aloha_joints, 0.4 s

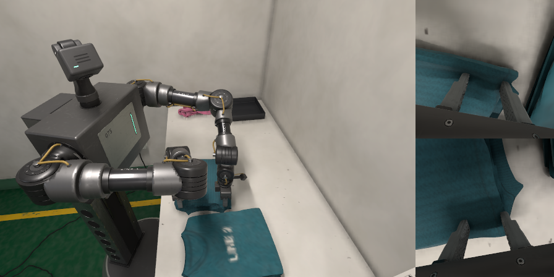R joints 86 -14 -118 112 -65 -14 20, 300 35 27, -1 3 -100, 23 -97 -3, 50. L joints 88 6 -117 88 -64 -1 6, 502 81 27, -1 3 -100, 23 -97 -3, 49. Torso joints 764. Base. Camera 582 -537 875, -19 77 -61, 98 22 -3
[1.535, 0.106, -2.050, 1.537, -1.116, -0.017, 0.100, 0.45, 1.496, -0.237, -2.054, 1.952, -1.130, -0.245, 0.344, 0.46, 0.764, 0.000, 0.000, 0.000]

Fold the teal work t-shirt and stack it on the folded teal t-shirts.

[1.529, 0.105, -2.052, 1.530, -1.113, -0.020, 0.096, 0.45, 1.489, -0.238, -2.059, 1.947, -1.128, -0.250, 0.340, 0.46, 0.764, 0.000, 0.000, 0.000]
